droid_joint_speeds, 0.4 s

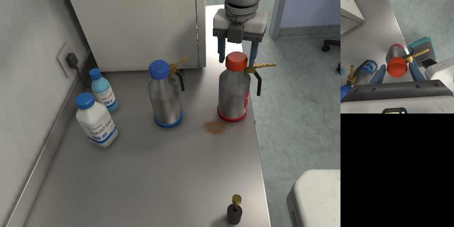R joints -46 13 107 0 60 66, 386 332 203, 0 -1 -100, -35 -94 1, 64. Torso joints 510. Camera -150 416 622, 65 13 -75, 6 -99 -12

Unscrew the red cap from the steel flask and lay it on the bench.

[0.00, 0.00, 0.00, 0.00, 0.00, 0.00, 0.78, 0.000]
